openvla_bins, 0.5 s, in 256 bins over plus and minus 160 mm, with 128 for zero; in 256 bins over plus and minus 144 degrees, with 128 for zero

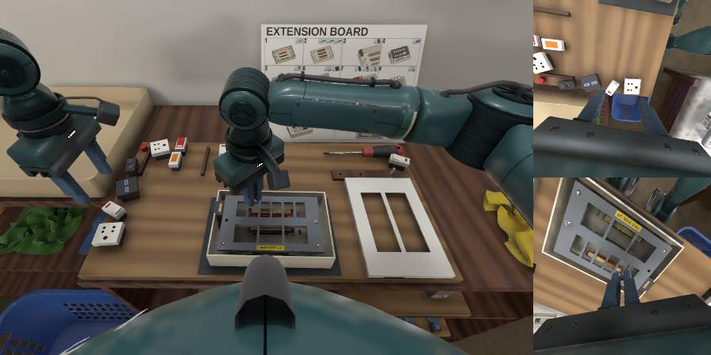R -26 36 491, 0 66 75, -73 51 -45, 8. L -298 8 447, 0 66 75, -10 74 -66, 58. Base. Head 0 49. Camera 505, 0 -66 -75

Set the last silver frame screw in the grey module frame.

92 149 124 128 124 123 0 128 128 128 128 128 128 135 128 128 128 128 128
